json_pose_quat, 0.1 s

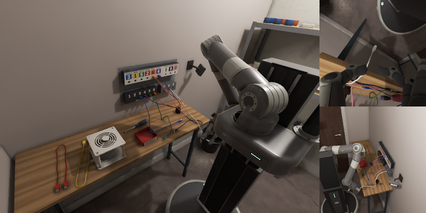R -157 -290 829, 23 -39 -89, 82 57 -4, 26, tips 0 -26 158, 30 125 157, 0 24 160, -30 125 157. Base. Camera 655 163 1562, -52 -66 -55, -81 58 7
{"arm": {"position": [-0.157, -0.290, 0.829], "rotation": [0.197, 0.447, 0.864, -0.122], "gripper": 0.026, "thumb": [0.000, -0.026, 0.158], "index": [0.030, 0.125, 0.157], "middle": [0.000, 0.024, 0.160], "ring": [-0.030, 0.125, 0.157]}, "base": [0.000, 0.000, 0.000]}

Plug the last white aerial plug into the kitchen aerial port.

{"arm": {"position": [-0.158, -0.286, 0.808], "rotation": [0.257, 0.518, 0.805, -0.131], "thumb": [0.000, -0.025, 0.158], "index": [0.030, 0.125, 0.156], "middle": [0.000, 0.023, 0.161]}}
